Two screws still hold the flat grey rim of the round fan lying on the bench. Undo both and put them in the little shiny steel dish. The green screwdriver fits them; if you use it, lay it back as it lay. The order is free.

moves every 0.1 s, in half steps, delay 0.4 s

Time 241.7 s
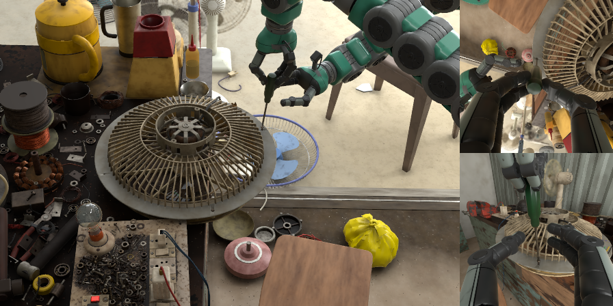C542 R535759579423499436437493577031t500475645i512524646m488524647e616705608 L529740570495600507405497470012t500514645i512485646m488486646e580670524

L502500502500506500500
L500500502500504500500
hold
hold
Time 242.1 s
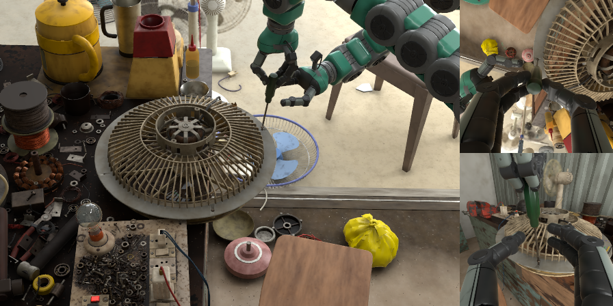C542 R535759579423499436437493577031t500475645i512524646m488524647e616705608 L530740570495600507405497469012t500514645i512485646m488486646e581669524

hold
L498500498500498500500
L496500499502496500500
L496500499502496498500
L496500501500502500500
L496500501498506500500
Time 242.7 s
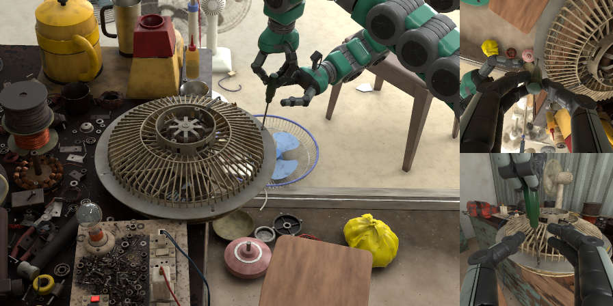C542 R535759579423499436437493577031t500475645i512524646m488524647e616705608 L530740571495600507405497470012t500514645i512485646m488486646e581669524

L498500498500502500500
L498500498500494500500
L498500498500498500500
L498500500500506500500
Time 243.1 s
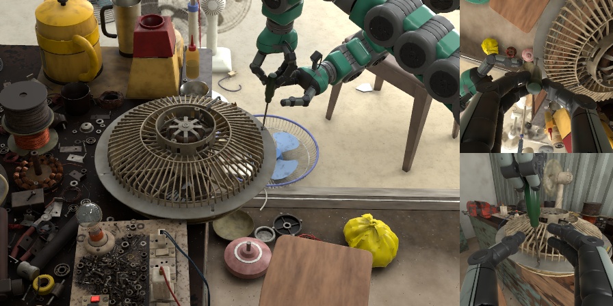C542 R535759579423499436437493577031t500475645i512524646m488524647e616705608 L529739571495600507405497470012t500515645i512485646m488486646e580670524

L498500500500504500500
L500500500500498500500
L500500500500496500500
hold
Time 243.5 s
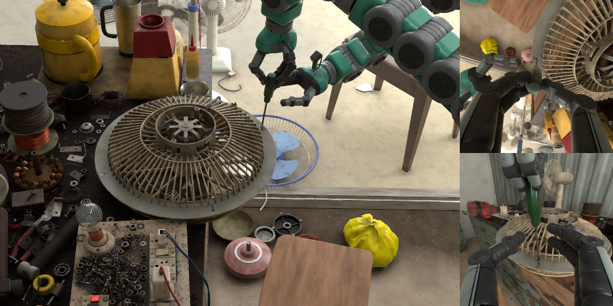C542 R535759579423499436437493577031t500475645i512524646m488524647e616705608 L528739570495600507405497470012t500515645i512485646m488486646e579671524

hold
L502494500
L504490499
L507482497500498500500
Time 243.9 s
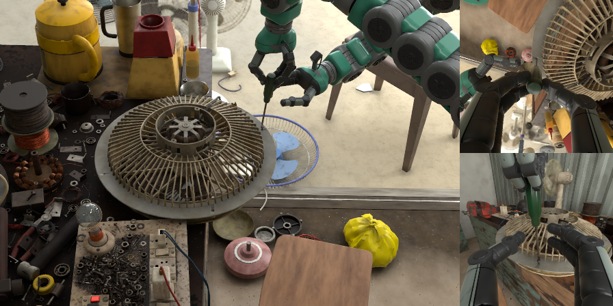C542 R535759579423499436437493577031t500475645i512524646m488524647e616705608 L528739570495600507405497470012t500515645i512485646m488486646e579671524

L510478490500494500500
L513476463502484498500
Rt500501500i500499500m500498499 L514482434502474498500
R500500500503500493500t500504500i500495500m500494499 L513480408502464498500
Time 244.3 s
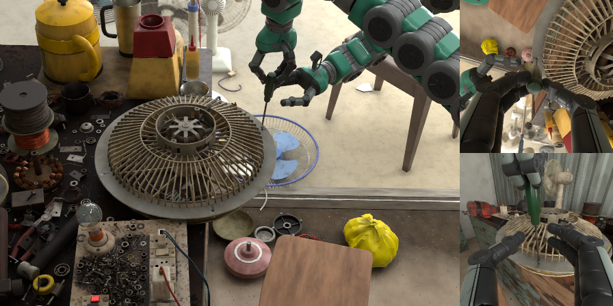C542 R535759579423499436437493577031t500475645i512524646m488524647e616705608 L529738570495600507405497469012t500515645i512485646m488486646e580669524

R500500500505500483500m500495500 L515484395502458498500
R502496498510500468500t500504500i500495500m500496500 L513482388502456498500
R502494498516502454500t500501500i500499500m500500501e507416442 L515482387500458498500
R500492498521504447500t500505499i500496499m500496499 L500486390499456496500
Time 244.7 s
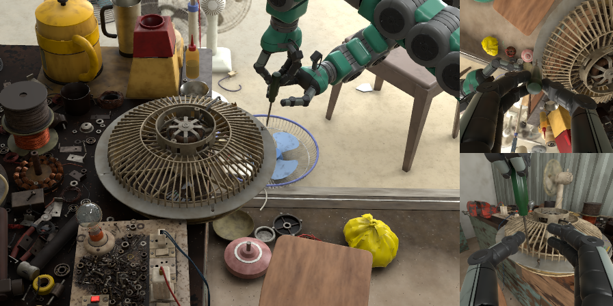C542 R535759579423500436436493577029t500476645i512522646m488522646e616704608 L532734558494600507411499453012t500515645i512485646m488486646e585657514

R500496500522508445500t500502500i500498500m500498500 L479490400501456496500
R500496498522510445500t500505499i500496499m500496499 L448498410501456496500
R501496496524512445500t500499501i500500501m500500501 L428504420499458496500
R499494496525512447500t500502500i500499500m500498500 L415508424499458496500
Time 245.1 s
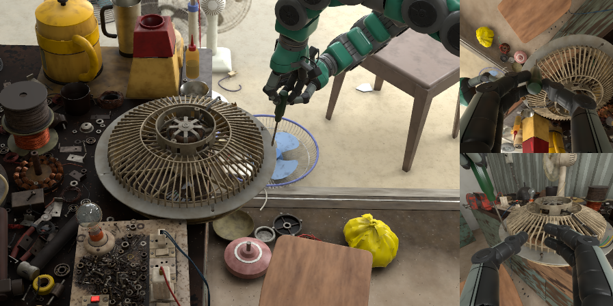C542 R536759578426523437436503577022t500480645i512519646m488519647e618689598 L534731538493600507427500432012t500515645i512485646m488486646e590645498

R499496496525514447500t500499501i500501501m500501501 L413510425499458496500
R499494496525516449500 L415510426500458498500
R499496496526518452500i500501500m500501500 L420510432500462500500
R499500496526518454500 L435516445500472500500
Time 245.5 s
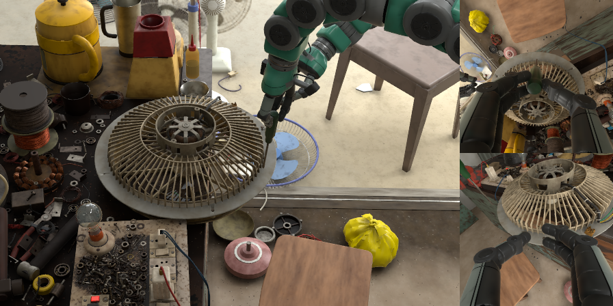C542 R536759578438559448444514582016t500483645i512516646m488517647e617675585 L523731520494600506452503412012t500515645i512485646m488486646e580648488

R499500494526518454500 L451518458500484500500
R497498496525518459500 L468518471500492500500
R500500498524518463500 L481514483
R498502498522516467500 L488510492
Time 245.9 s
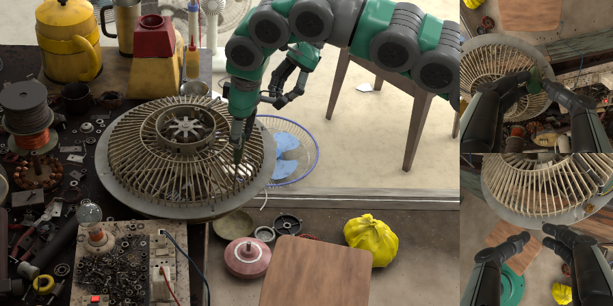C542 R536759577460585466459517590017t500482646i512517647m488517647e615671576 L506733505495600505478504403012t500515645i512485646m488486646e567658482

R494508499523516469500 L493506497
R489516498521514472500
R480530493515510481500e441544487
R473542489506504491500e453542487
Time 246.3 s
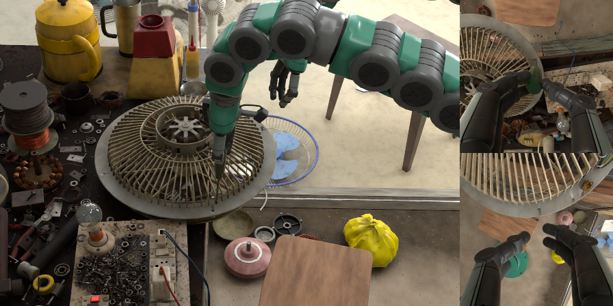C542 R537759577484598487475509596017t500482646i512517646m488517647e607674577 L499736500495600505484504401012t500515645i512485646m488486646e563662480

R473548485e464548493
R471548485
R475536486
R484528491
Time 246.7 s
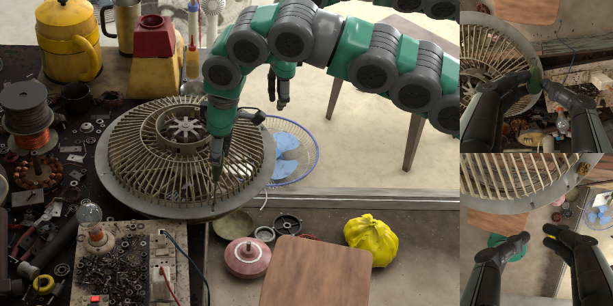C542 R534762576499600500484500599018t500482646i512517646m488517647e595683575 L499737500495600505483504401012t500515645i512485646m488486646e563662480

R491512496
R498506498
hold
hold
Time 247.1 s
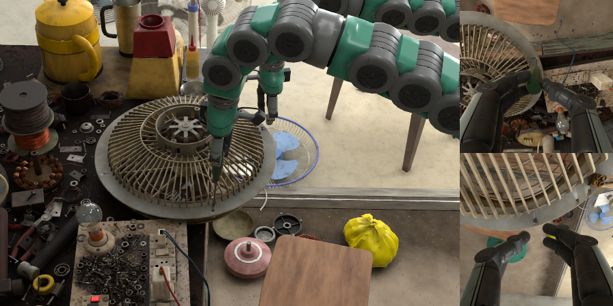C542 R528771574500600500484500599018t500482646i512517646m488517647e590692575 L499737500495600505483504401012t500515645i512485646m488486646e563662480

R500502500
R500506500
R500514500
R500518500
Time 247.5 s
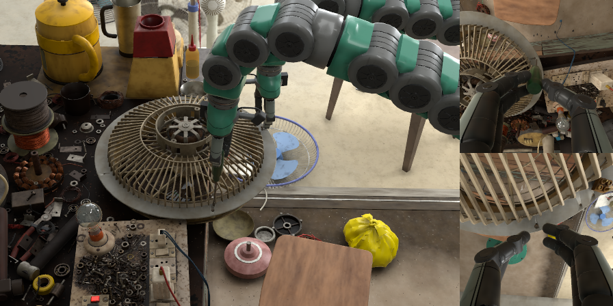C542 R527772573500600500483500599018t500482646i512517646m488517647e590692575 L499737500495600505483504401012t500515645i512485646m488486646e563662480

R500520500
R500520500
R500516500
R500510500
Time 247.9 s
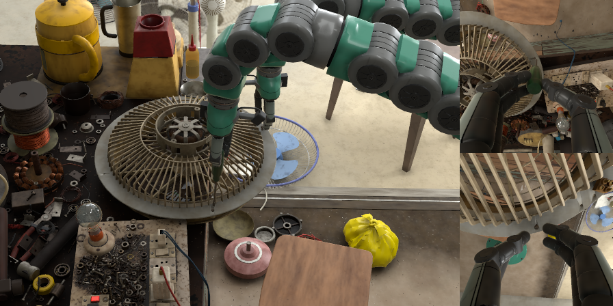C542 R527774573500600500483500599018t500482646i512517646m488517647e589694575 L499737500495600505483504401012t500515645i512485646m488486646e563662480

hold
hold
R500502502
R500504502t500503500i500498500m500497500
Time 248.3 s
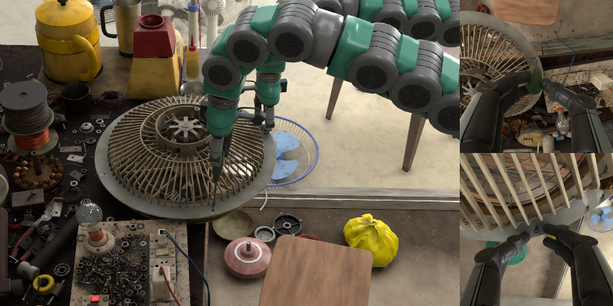C542 R528778573500600500483500599018t500482646i512517646m488517647e589695575 L499737500495600505483504401012t500515645i512485646m488486646e563662480

Rt500505500i500495500m500495500
Rm500495500
Rt500506500i500495500m500495500
R498504502t500506500i500495500m500495500
Rt500506499i500495500m500495500
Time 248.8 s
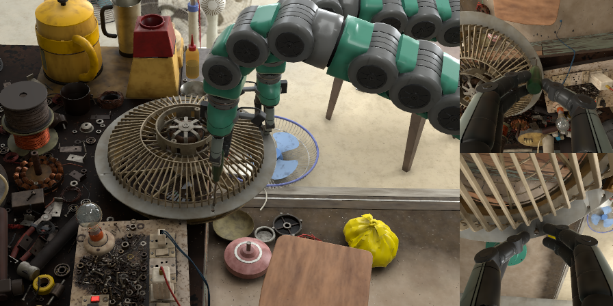C542 R528778573500600499483501599015t500483646i512515647m488515647e589695575 L499737500495600505483504401012t500515645i512485646m488486646e563662480

Rt500507499i500495500m500494500
R500504502t500507500i500499500m500495500
Rt500501500i500499500m500499500
Rt500503498i500496498m500498498
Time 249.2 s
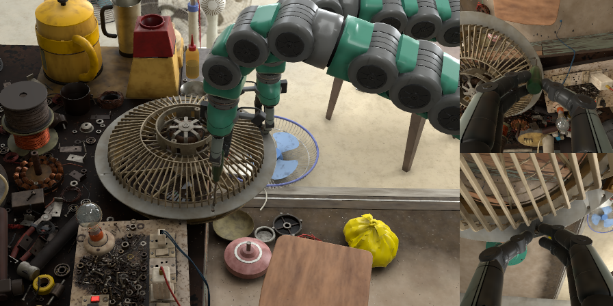C542 R527778573500600499483501599004t500488646i512510647m488509647e589695575 L499737500495600505483504401012t500515645i512485646m488486646e563662480

Rt500506496i500493497m500496498
Rt500509495i500492496m500495497
Rt500508496
hold
R500500500t500507497
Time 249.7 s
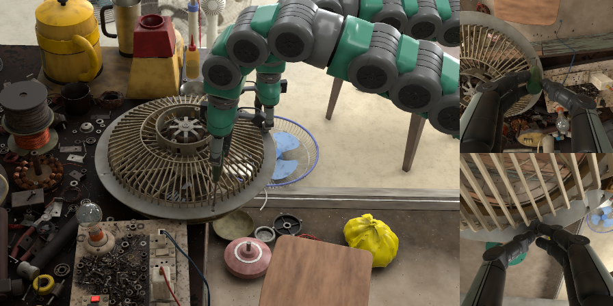C542 R527778573500600499483501599000t500490646i512509647m488505646e589695575 L499737500495600505483504401012t500515645i512485646m488486646e563662480

R500496500i500493498
R500492500t500506498m500499500
R498490500t500503499i500495499m500501501
R498488500t500501499i500495498m500502501
R500490500t500501499
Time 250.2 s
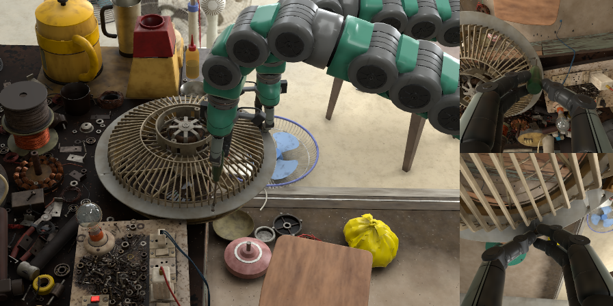C542 R528778573500600500483500599000t500492645i512509646m488502644e589695575 L499737500495600505483504401012t500515645i512485646m488486646e563662480

R500494500t500501499i500499499
Rt500502500i500499500m500499500
Rt500503500i500499500
Rt500504499i500498499m500498499
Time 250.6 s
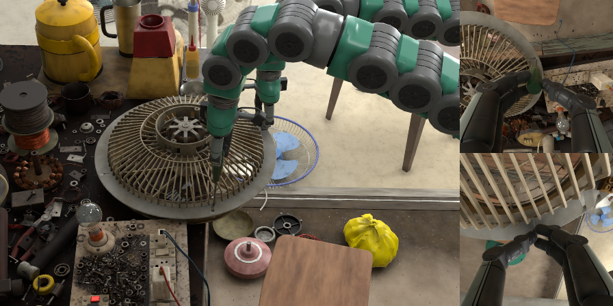C542 R527775573500600500483500599000t500493644i512505646m488504645e589694575 L499737500495600505483504401012t500515645i512485646m488486646e563662480

Ri500498499
Rt500500499i500501500m500501500
Rt500493501i500507501m500508501
Rt500489501i500511501m500512501
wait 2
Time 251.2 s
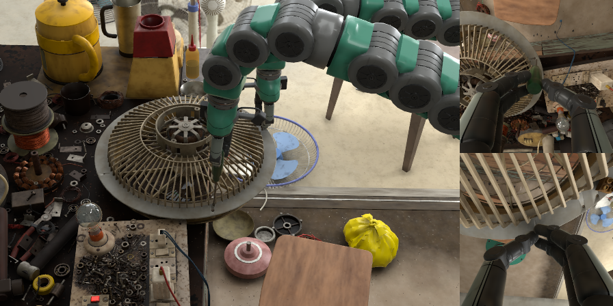C542 R527775574500600500483500599000t500494644i512505645m488504645e589694575 L499737500495600505483504401012t500515645i512485646m488486646e563662480

hold
hold
R502500500500508500500
R502500498500542500500e498486488
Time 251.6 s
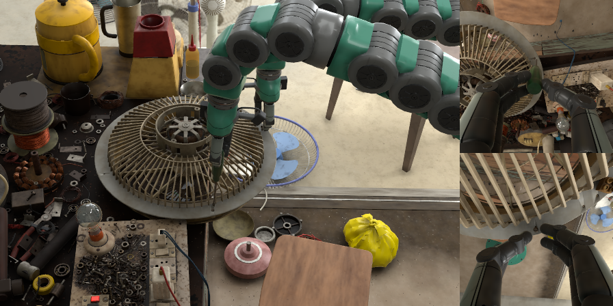C542 R527775573500600500483500599014t500484645i512515646m488515646e589694575 L499737500495600505483504401012t500515645i512485646m488486646e563662480

R501498494500572500500e496478480
R499496494500556500500
R500498498502524500500
hold
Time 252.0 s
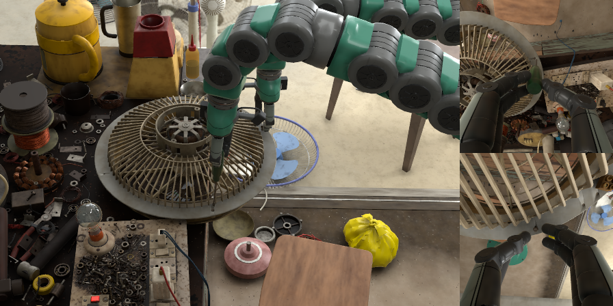C542 R528776573500600500495500600015t500483645i512516646m488516646e589693574 L499737500495600505483504401012t500515645i512485646m488486646e563662480

hold
R502502500
R502504500500498500500
R500508500
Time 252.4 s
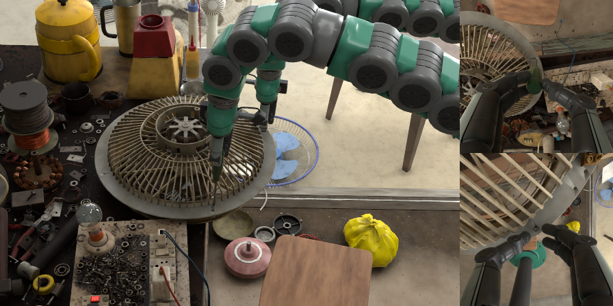C542 R527775573500600500521500598015t500483645i512516646m488516646e589690572 L499737500495600505483504401012t500515645i512485646m488486646e563662480

R500510500500496500500
R500512500
R500510500500496500500
R500508500
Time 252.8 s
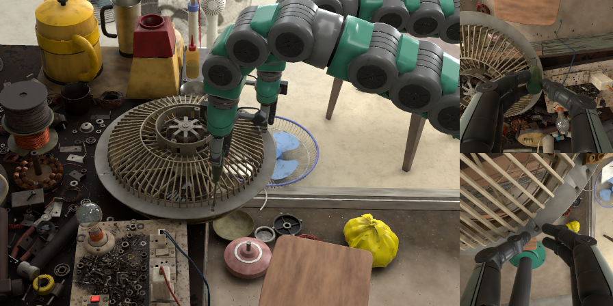C542 R528776573500600500520500598015t500483645i512516646m488516646e589691572 L499737500495600505483504401012t500515645i512485646m488486646e563662480

R500506500
hold
Rt500499501
Ri500501501
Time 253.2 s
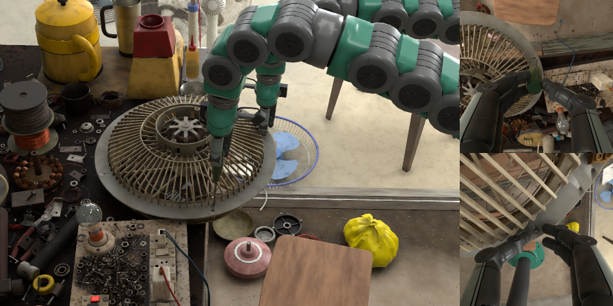C542 R528778573500600500517500599015t500484645i512516646m488516646e589692572 L499737500495600505483504401012t500515645i512485646m488486646e563662480

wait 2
R498502500
R496498501t500502500i500498500m500498500
Rt500504500i500495500m500495500
Rt500505500
Rt500505500i500495500m500495500
Rt500505500i500495500m500495500
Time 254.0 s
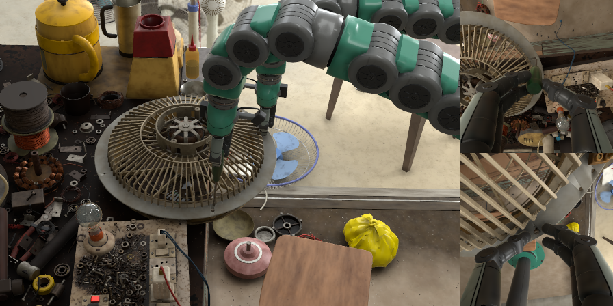C542 R528778573500600500517500599015t500483645i512516647m488516646e588692572 L499737500495600505483504401012t500515645i512485646m488486646e563662480

Rt500505500i500495500m500495500 Lt500475487m500521491
Rt500501500i500498500m500495500
Rt500502499i500498499m500499499
Rt500507497i500494497m500497498
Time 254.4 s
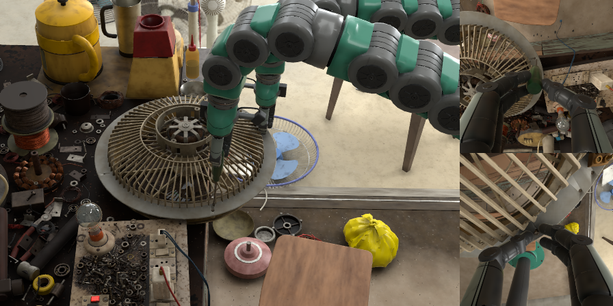C542 R527778573500600500517500599005t500489645i512510647m488511647e588692572 L499737500495600505483504401012t500515645i512485646m488486646e563662480

Rt500512495i500491496m500494497
Rt500513494i500490496m500493497
Ri500489495
Ri500488495m500496498
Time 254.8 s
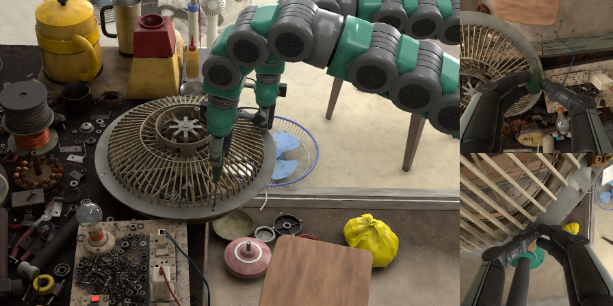C542 R527778573500600500517500599000t500490645i512509647m488506646e588692572 L499737500495600505483504401012t500515645i512485646m488486646e563662480

hold
hold
R500500502500490500500
R500500502500480500500
R500500502500466500500
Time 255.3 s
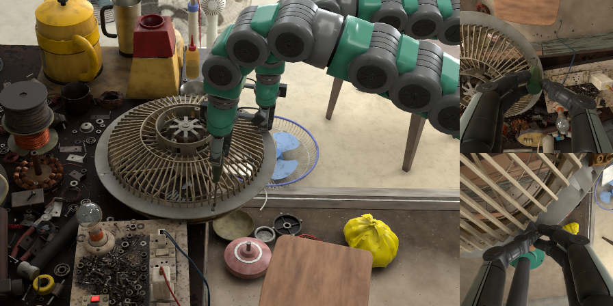C542 R527778573500600500517500599000t500493645i512508647m488502644e588692572 L499737500495600505483504401012t500515645i512485646m488486646e563662480

R500500502500456500500
R499500504498452500500
R499500504498450500500
R496500503498450500500e504530520
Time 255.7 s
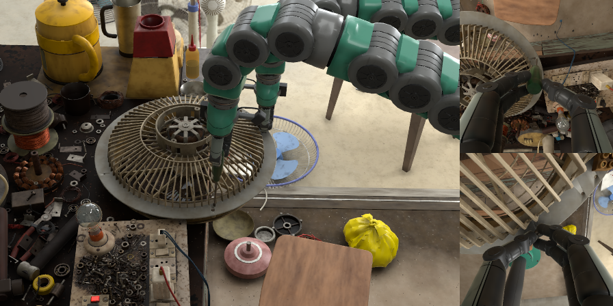C542 R527778573500600500504500600000t500493645i512508647m488502644e589693573 L499737500495600505483504401012t500515645i512485646m488486646e563662480

R498502502500452500500
R498502502500462500500e499510506
R498500502500472500500e499488496
R501498504500486500500e499486496
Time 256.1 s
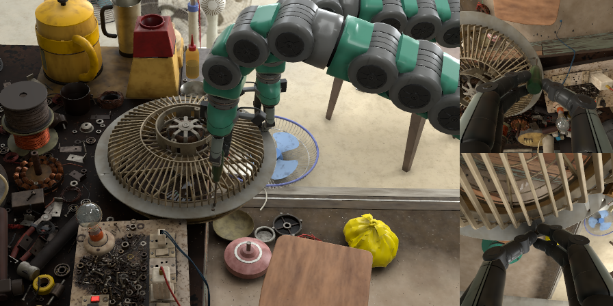C542 R527777573500600500469500595000t500493645i512509647m488502644e589697576 L499737500495600505483504401012t500515645i512485646m488486646e563662480

R500498502e500492498
R500500502500500500500e500498500
hold
Rt500508496i500492497
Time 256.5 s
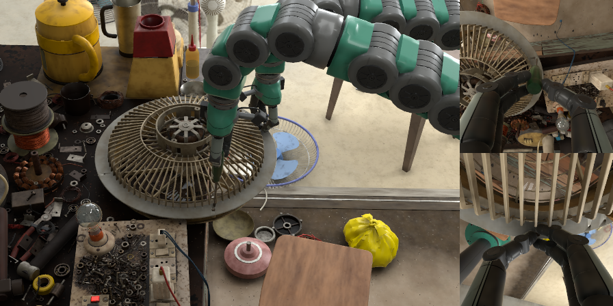C542 R527778573500600500450500586000t500493645i512507646m488502644e589697576 L499737500495600505483504401012t500515645i512485646m488486646e563662480

Rt500503499i500497499m500499500
Rt500499500i500501500m500501500
Rt500499500i500501500m500502500
Rt500499500i500502500m500503500
Rt500498499i500502499m500503500
Rt500495500i500506500m500507501
Rt500492500i500507500m500509502
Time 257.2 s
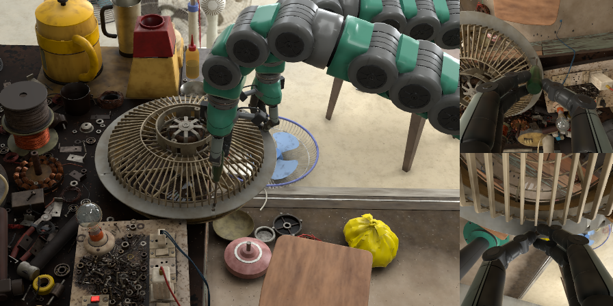C542 R527778574500600500449500586000t500491645i512509647m488502644e589697576 L499737500495600505483504401012t500515645i512485646m488486646e563662480

Rt500495500m500509502
Ri500502500m500507502
hold
hold
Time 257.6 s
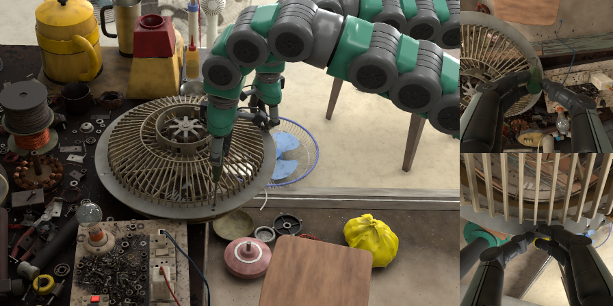C542 R527778574500600500450500586006t500487645i512513647m488507644e589697576 L499737500495600505483504401012t500515645i512485646m488486646e563662480

R500492500
R504484501t500497500i500503500m500504500
R509472502t500492501i500507500m500508500
R510464498498500502500i500507500
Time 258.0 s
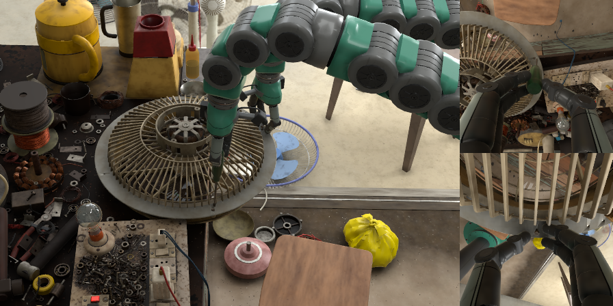C542 R527778574500600500450500586015t500483645i512516647m488515647e589697576 L499737500495600505483504401012t500515645i512485646m488486646e563662480

R514464485494498509500t500495500
R517470472489498516500
R516472468488500521500m500501500
R513478471488500521500e556464483
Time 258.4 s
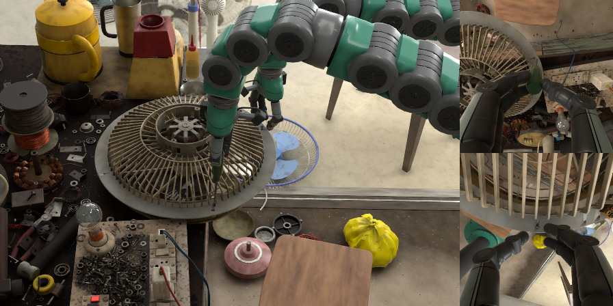C542 R528772574499600500450500586027t500477646i512521647m488521647e591692576 L499737500495600505483504401012t500515645i512485646m488486646e563662480

R511484471489500518500e551484488
R513492473489500516500e546492487
R513490469489500516500e544488475
R513492473488500514500e540486462
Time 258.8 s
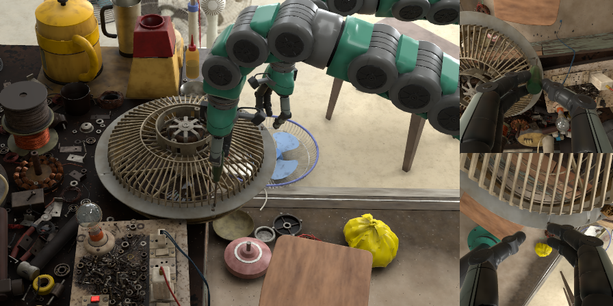C542 R531767568486599492449499586030t500476645i512523647m488523647e602681572 L499737500495600505483504401012t500515645i512485646m488486646e563663480

R513492469488498514500e532482443
R513490471489500516500e529476425
R513486469489500518500e527478418
R513484469492500520500
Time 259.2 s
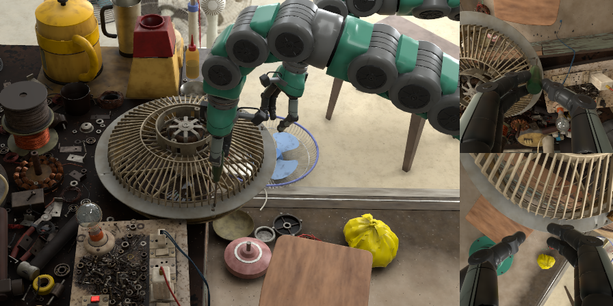C542 R534765561474595484449500586031t500476645i512523647m488523647e611679566 L499737500495600505483504401012t500515645i512485646m488486646e563663480

R512484465492500520500
R515484459490500520500
R517484452486500523500
R519484448484500525500
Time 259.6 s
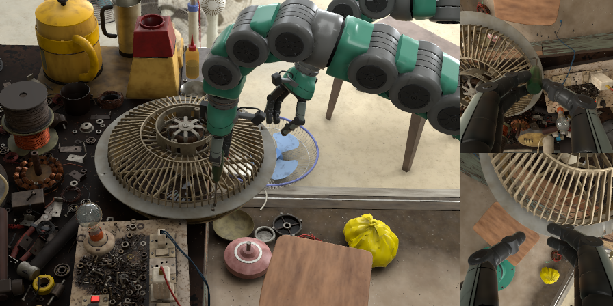C542 R536762555461589477449500586031t500475645i512523647m488523647e617675552 L499737500495600505483504401012t500515645i512485646m488486646e563663480

R520482443483500530500
R523480437482498532500
R522480433480498534500
R511484429478498537500e519518458
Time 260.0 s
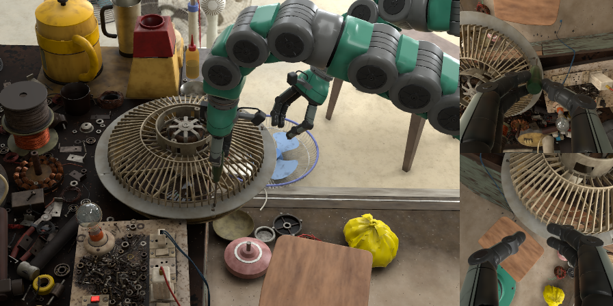C542 R538758548447579469449499586031t500475645i512523647m488523647e623675538 L499737500495600505483504401012t500515645i512485646m488486646e563663480

R497494427477498539500e498518478
R468512429475498539500e471540495 L500500500500496500500
R441526438475498541500e448568504 L500502502500492500500
R433528445478498537500e431566525 L500506502500490500500
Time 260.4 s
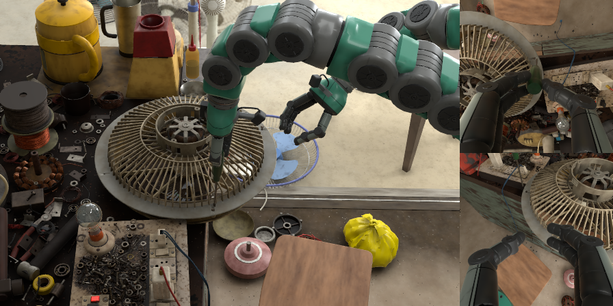C542 R541753536429558460450498586031t500475645i512523647m488523647e629678527 L499737500495600505483504401012t500515645i512485646m488486646e563662480

R439526455482498532500e425548547 L498508502500488500500
R444522462483500530500e426546559 L500508502500486500500
R442522460481500530500e427560554 L501508504500484498500
R433524456481498530500e424576549 L501510504502480498500
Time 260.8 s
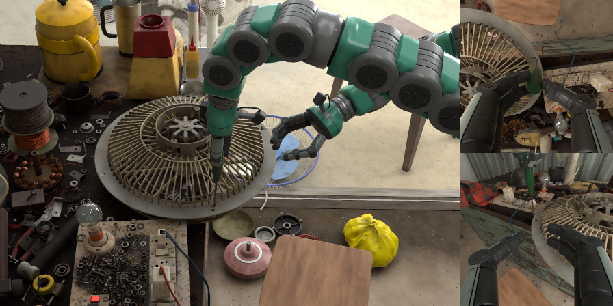C542 R531756523417528452450497586031t500475645i512523647m488523647e620688528 L499737500495600504488504401012t500515645i512485646m488486646e563662480

R431520456484498525500e430574542 L499512504502480500500
R440510462e449548530 L500510502500484500500
R453502468e466524516 L500504502500490500500
R467500478498500502500e479510510
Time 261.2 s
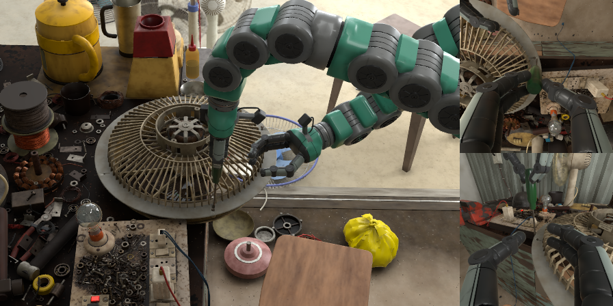C542 R518760515413505451451497587031t500475645i512523647m488523647e605700539 L499739500495600504500504400012t500515645i512485646m488486646e563663481

R481500487 L498500500
R492498491 Li500522490m500522489
R497496496
hold
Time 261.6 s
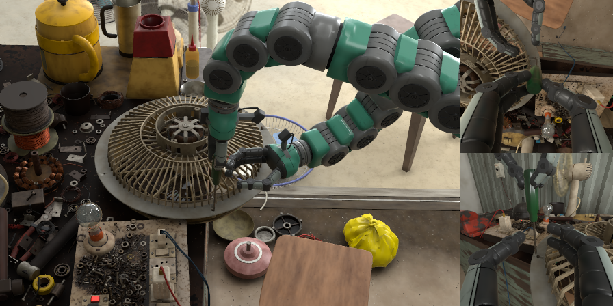C542 R508761509413497451451497587031t500475645i512523647m488523647e597707543 L499740501494600504508504400012t500515645i512485646m488486646e563664481

hold
hold
L500502502
L501502504500502500500
